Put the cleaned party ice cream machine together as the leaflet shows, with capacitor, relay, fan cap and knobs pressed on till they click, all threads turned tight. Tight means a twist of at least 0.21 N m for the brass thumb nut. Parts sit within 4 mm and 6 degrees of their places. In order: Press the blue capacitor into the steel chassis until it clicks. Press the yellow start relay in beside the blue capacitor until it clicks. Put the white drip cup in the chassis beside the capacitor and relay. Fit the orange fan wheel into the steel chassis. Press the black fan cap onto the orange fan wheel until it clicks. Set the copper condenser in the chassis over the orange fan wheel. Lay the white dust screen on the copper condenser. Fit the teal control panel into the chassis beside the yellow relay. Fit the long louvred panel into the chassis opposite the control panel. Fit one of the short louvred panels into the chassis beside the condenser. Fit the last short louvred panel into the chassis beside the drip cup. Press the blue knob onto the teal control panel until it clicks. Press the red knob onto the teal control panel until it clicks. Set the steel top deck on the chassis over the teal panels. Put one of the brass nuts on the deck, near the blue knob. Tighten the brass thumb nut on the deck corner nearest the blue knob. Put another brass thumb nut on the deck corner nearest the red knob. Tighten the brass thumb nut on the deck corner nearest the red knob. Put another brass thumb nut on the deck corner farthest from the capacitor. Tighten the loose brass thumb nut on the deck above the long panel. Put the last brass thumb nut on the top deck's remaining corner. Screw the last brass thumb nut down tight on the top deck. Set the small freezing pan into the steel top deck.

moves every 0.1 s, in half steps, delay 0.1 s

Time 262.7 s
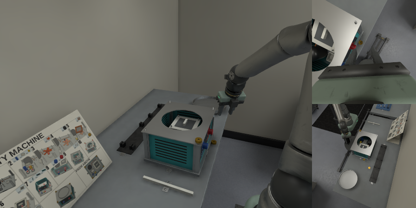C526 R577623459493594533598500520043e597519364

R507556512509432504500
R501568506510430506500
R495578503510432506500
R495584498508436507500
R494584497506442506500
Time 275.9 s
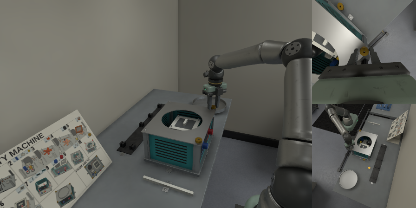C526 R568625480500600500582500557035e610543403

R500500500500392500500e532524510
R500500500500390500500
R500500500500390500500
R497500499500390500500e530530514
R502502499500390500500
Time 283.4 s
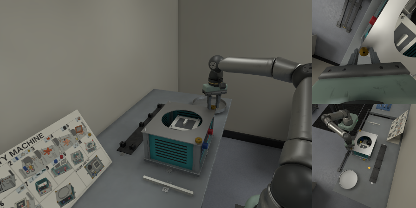C526 R568626480500600500404500473034e628564412

hold
hold
R500500500500548500466
R500500500500594500500e488476490
R499500498500608500500
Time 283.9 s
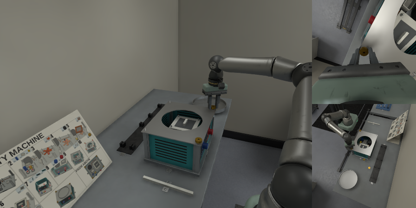C526 R568626480500600500400500507027e626562411

R499500498500610500500
R499500498500610500500e480470488
R499500498500610500500
R499500498500610500500e477470490
R499500498500610500500
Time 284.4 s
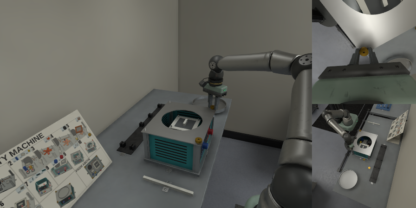C526 R568626480500600500448500585027e622555408

R499500498500610500500
R499500498500608500500e475476491
R499500498498608501500
R499500498498610501500
R499500498500610500500e469476492
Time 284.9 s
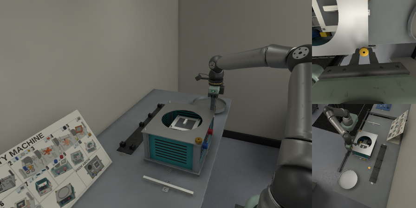C526 R568626480499600500549500587027e615547404

R499500498499610498500
R499500498500610500500
R499500498500608500500e471482493
R499500498498608501500
R499500498498610501500
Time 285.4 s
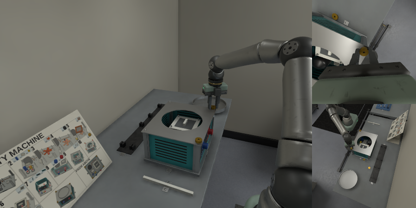C526 R568626480500600500600500501027e606541401

R499500498500610500500e469488494
R499500498500610500500
R499500498500610500500
R499500498500610500500e473490496
R499500498498608501500
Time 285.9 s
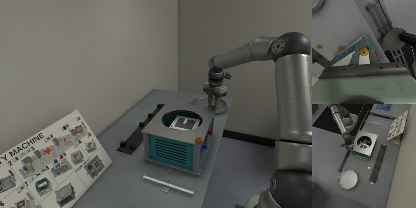C526 R568626480500600501539500408027e596536399

R499500498498608501500
R499500498500610500500e473494496
R499500498500602500500
R499500498500562500500
hold
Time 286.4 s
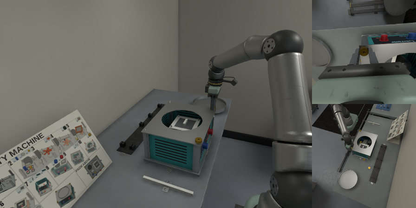C526 R568626480500600500453500412027e590535398

R499500498499502498500
hold
hold
R499500498500452500510
R499500498500404500507e528506506
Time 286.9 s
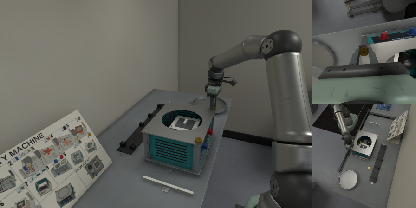C526 R568626480500600500464500407037e590535398

R500500500500390500500
R501500502500390500500
R500500500500390500500e529510507
R503502501500390500500
R503502501500392500500
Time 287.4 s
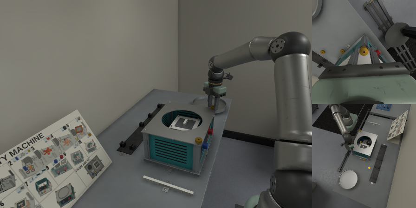C526 R568626480500600500556500417034e597536399

R497500499500390500500e532514510
R499500498499390498500
R503500501500392500500
R498500501498390501500e533520512
R500500500500390500500
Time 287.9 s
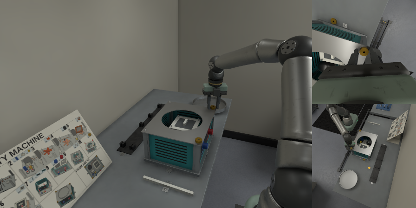C526 R568626480500600500600500508034e605540401

R502502499500392500500e532522510
R500500500500390500500
R501500502500390500500e531526511
R500500500500390500500
R500500500500392500500e531526511
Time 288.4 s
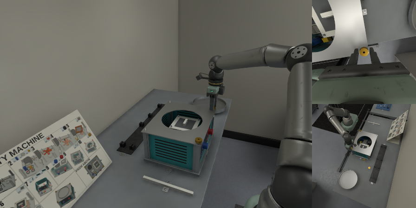C526 R568626480500600500542500591034e614546404

R500500500500392500500
R500502500500390500500e529530512
R500502500500390500500
R500502500500390500500e526532511
R499500498500390500500
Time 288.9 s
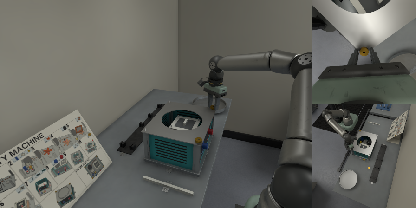C526 R568626480500600500433500574034e623556408

R500500500500390500500
R500500500500392500500e522534511
R500502500500392500500
R500502500500398500500
R500500500500436500500
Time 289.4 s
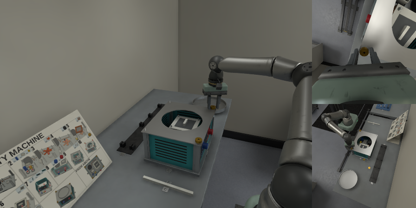C526 R568626480500600500402500481034e628564412

hold
hold
hold
R500500500500548500466e498492496
R500500500500594500500
